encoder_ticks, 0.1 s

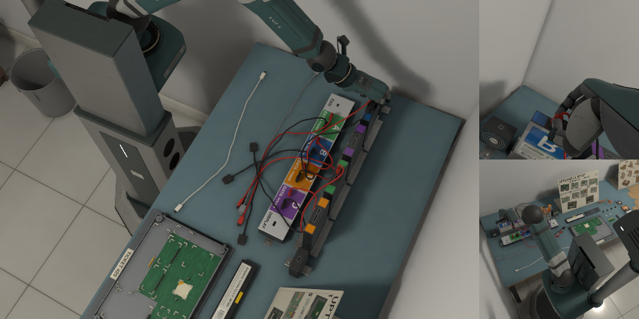R joints 80 42 100 -9 19, 202 -644 162, 23 -17 -96, -9 -98 15, 0, tips 17 35 107, 19 53 110, 7 45 62. Torso joints 683. Base. Camera -635 -762 1431, 37 26 -89, 45 -89 -7
2956,2523,3183,1941,2270,0,17,35,107,19,53,110,7,45,62,683,0,0,2048

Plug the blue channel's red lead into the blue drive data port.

2956,2525,3185,1936,2271,0,21,60,91,25,30,90,7,45,63,683,0,0,2048
